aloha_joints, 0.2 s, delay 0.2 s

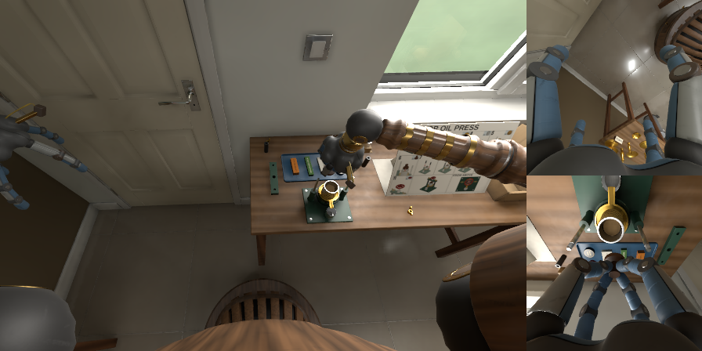R joints 68 75 -105 132 54 -84 22, 563 -272 182, 27 -2 -96, 69 71 17, 17, tips 0 -17 179, 18 0 178, 0 19 179, -18 0 179. L joints -90 -66 109 111 73 -115 103, 500 609 315, 0 0 -100, 0 -100 0, 195, tips 0 110 179, 110 0 179, 0 -110 179, -110 0 179. Torso joints 384. Base. Camera 104 -2 855, 54 -3 -84, -5 -100 0
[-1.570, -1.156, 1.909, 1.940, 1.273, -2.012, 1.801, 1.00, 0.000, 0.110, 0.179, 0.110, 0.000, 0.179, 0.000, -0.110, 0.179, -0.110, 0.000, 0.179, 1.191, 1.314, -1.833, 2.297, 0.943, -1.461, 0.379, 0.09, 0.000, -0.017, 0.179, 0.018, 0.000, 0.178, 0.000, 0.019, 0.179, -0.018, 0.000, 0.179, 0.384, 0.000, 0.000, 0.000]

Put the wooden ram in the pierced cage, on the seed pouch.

[-1.572, -1.157, 1.908, 1.938, 1.272, -2.012, 1.801, 1.00, 0.000, 0.110, 0.179, 0.110, 0.000, 0.179, 0.000, -0.110, 0.179, -0.110, 0.000, 0.179, 1.272, 1.316, -1.893, 2.396, 0.915, -1.471, 0.404, 0.01, 0.000, -0.006, 0.173, 0.005, 0.000, 0.170, 0.000, 0.003, 0.171, -0.003, 0.000, 0.170, 0.384, 0.000, 0.000, 0.000]
